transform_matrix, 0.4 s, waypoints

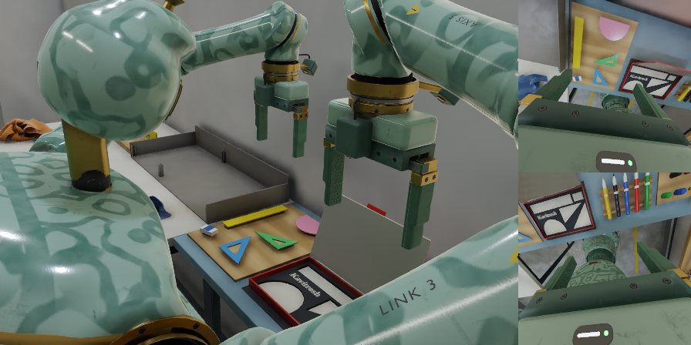R 390 -131 1132, 0 0 -100, 0 -100 0, 110. L 532 242 1088, 0 0 -100, 0 -100 0, 110. Base. Camera 30 -458 1369, 51 78 -37, 84 -54 0
right matrix: 1.000 0.000 -0.002 0.390 0.000 -1.000 0.000 -0.131 -0.002 0.000 -1.000 1.132; gripper: 0.110
left matrix: 1.000 0.001 -0.001 0.532 0.001 -1.000 0.000 0.242 -0.001 0.000 -1.000 1.088; gripper: 0.110
base: 0.000 0.000 0.000

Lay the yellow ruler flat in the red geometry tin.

right matrix: 1.000 0.000 -0.001 0.390 0.000 -1.000 0.000 -0.131 -0.001 0.000 -1.000 1.132
left matrix: 1.000 0.001 0.000 0.532 0.001 -1.000 0.000 0.241 0.000 0.000 -1.000 1.088
base: 0.013 -0.007 0.000
